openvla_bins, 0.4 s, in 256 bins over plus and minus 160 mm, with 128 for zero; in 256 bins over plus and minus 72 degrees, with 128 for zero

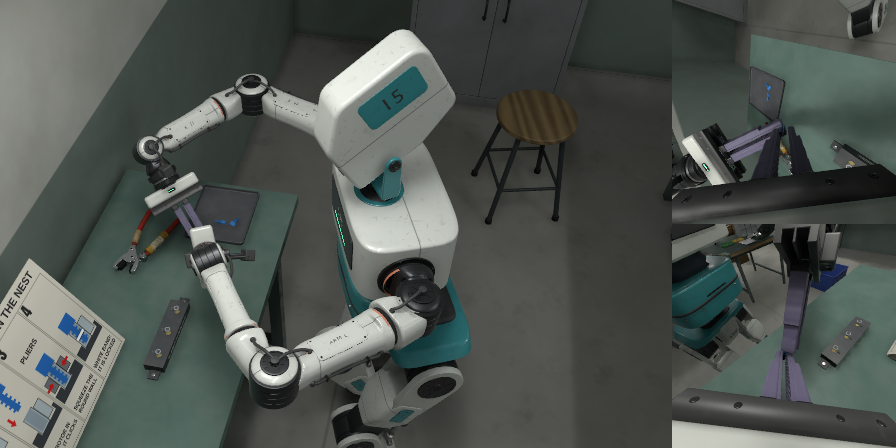R -311 52 1668, 48 86 15, -85 50 -17, 7. L -308 64 1639, -22 -4 97, 20 98 8, 16. Base. Camera 1403, 2 -66 -75

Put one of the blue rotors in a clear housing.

128 128 128 128 128 128 1 128 128 128 128 128 128 0 128 128 128
